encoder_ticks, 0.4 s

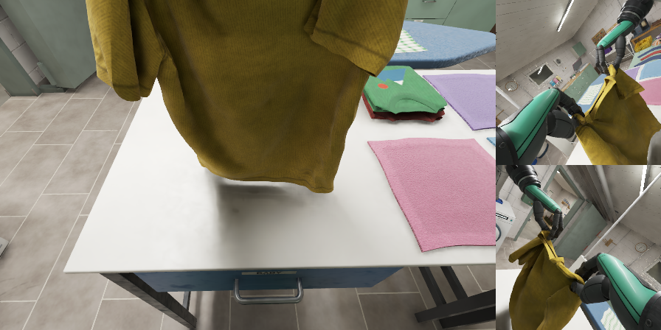R joints 121 67 -60 127 101 -64 30, 383 -89 1288, 34 33 -88, 64 61 47, 0, tips 18 45 122, 23 60 126, 4 58 125, -13 52 122, -27 54 109. L joints 91 49 -24 127 87 -86 31, 383 93 1290, 35 -32 -88, -64 60 -48, 0, tips 8 -52 118, 21 -55 125, 4 -62 127, -13 -52 122, -28 -54 109. Torso joints 235. Base. Head 0 42. Camera 141 0 1282, 65 0 -76, 0 -100 0
3423,2811,1362,3489,3202,1319,2385,0,18,45,122,23,60,126,4,58,125,-13,52,122,-27,54,109,3078,2611,1771,3488,3040,1075,2403,0,8,-52,118,21,-55,125,4,-62,127,-13,-52,122,-28,-54,109,235,0,0,2048,2047,2526

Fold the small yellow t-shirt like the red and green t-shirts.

3350,2817,1314,3502,3111,1374,2382,0,20,75,104,20,37,116,5,48,120,-13,52,121,-27,54,109,2983,2632,1740,3500,2966,1136,2368,0,19,-74,105,20,-36,116,5,-48,120,-13,-52,122,-28,-54,109,235,0,0,2048,2046,2526
